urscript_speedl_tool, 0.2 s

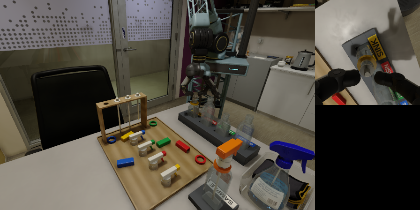R 205 345 767, 4 100 -1, 100 -4 8, 22, tips 0 -24 157, 30 109 168, 0 21 160, -30 109 169. Base. Camera 508, 1 47 88, 100 -2 0

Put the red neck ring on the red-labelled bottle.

speedl(in_tool([-0.005, -0.001, -0.018, 0.00, 0.00, 0.00]), a=5)
rq_move(220)
set_thumb([0.000, 0.000, 0.000])
set_index([0.000, 0.050, -0.034])
set_middle([0.000, 0.000, 0.000])
set_ring([0.000, 0.049, -0.039])
set_base([0.000, 0.000, 0.00])
